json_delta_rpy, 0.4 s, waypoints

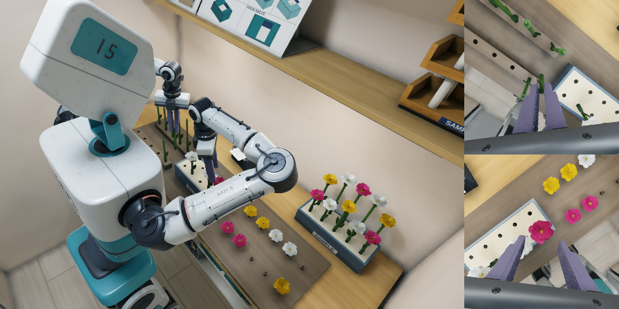R 353 -97 236, 12 -12 -99, -74 -68 -1, 58. L 399 206 216, 0 0 -100, 67 -74 0, 11. Base. Camera -105 -582 945, 55 49 -68, 72 -69 9

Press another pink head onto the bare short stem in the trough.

{"right": {"position": {"x": -13.2, "y": -86.8, "z": -21.3}, "rotation": {"roll": -0.3, "pitch": 0.4, "yaw": -0.1}}, "left": {"position": {"x": -8.2, "y": -69.7, "z": -7.6}, "rotation": {"roll": -0.3, "pitch": -0.1, "yaw": 0.0}, "grip": 0.06}}
